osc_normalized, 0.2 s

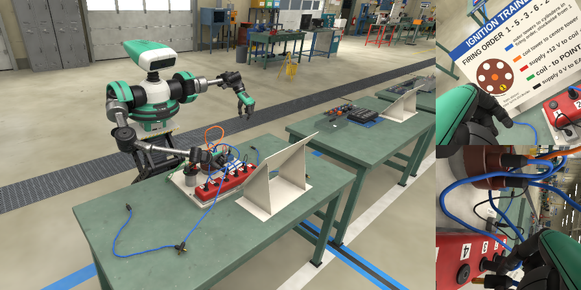R 576 97 140, 54 55 -63, -71 70 1, 2, tips 16 34 124, 23 58 126, 7 45 62, -10 43 55, -22 42 50. L 443 328 325, 0 -1 -100, -99 -14 0, 16, tips 15 -25 124, 15 -68 125, 7 -44 74, -10 -41 66, -21 -39 60. Base. Camera 1432 -683 917, -67 56 -48, 63 78 4

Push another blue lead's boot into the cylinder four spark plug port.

[0.000, 0.000, 0.000, 0.000, 0.000, 0.000, 1.00, 0.000, 0.000, 0.000, 0.000, 0.000, 0.000, 0.000, 0.000, 0.000, 0.000, 0.000, 0.000, 0.000, 0.000, 0.000, 0.000, 0.000, 0.000, 0.000, 0.000, 0.000, 0.67, 0.000, 0.000, 0.000, 0.000, 0.000, 0.000, 0.000, 0.000, 0.000, 0.000, 0.000, 0.000, 0.000, 0.000, 0.000, 0.000, 0.000, 0.000]
